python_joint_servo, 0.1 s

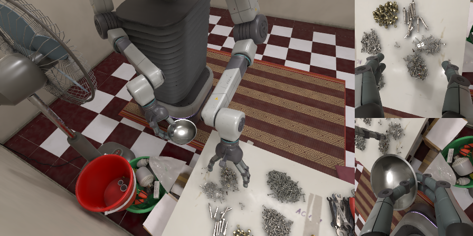R joints 39 -13 -64 68 19 -59 118, 483 260 138, 8 49 -87, 56 -74 -37, 0, tips 0 -5 144, 12 7 146, -12 9 146. L joints 6 28 -1 93 11 -58 96, 524 530 103, 33 23 -92, -1 -97 -24, 122, tips 0 69 147, 12 -69 147, -12 -69 147. Torso joints 79. Camera 798 503 788, -50 -31 -81, -47 88 -6
right.servo_j([0.672, -0.219, -1.123, 1.193, 0.335, -1.023, 2.064])
right.gripper.move(0.000)
right.move_thumb(0.000, -0.005, 0.144)
right.move_index(0.012, 0.007, 0.146)
right.move_middle(-0.012, 0.009, 0.146)
left.servo_j([0.106, 0.488, -0.022, 1.629, 0.185, -1.014, 1.677])
left.gripper.move(0.122)
left.move_thumb(0.000, 0.069, 0.147)
left.move_index(0.012, -0.069, 0.147)
left.move_middle(-0.012, -0.069, 0.147)
torso.move(0.079)

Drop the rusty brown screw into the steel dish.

right.servo_j([0.672, -0.219, -1.123, 1.194, 0.337, -1.024, 2.064])
right.move_thumb(0.000, 0.024, 0.125)
right.move_index(0.012, -0.018, 0.131)
right.move_middle(-0.012, -0.016, 0.132)
left.servo_j([0.112, 0.529, -0.052, 1.613, 0.225, -0.997, 1.596])
left.gripper.move(0.104)
left.move_thumb(0.000, 0.061, 0.146)
left.move_index(0.012, -0.058, 0.147)
left.move_middle(-0.012, -0.058, 0.147)
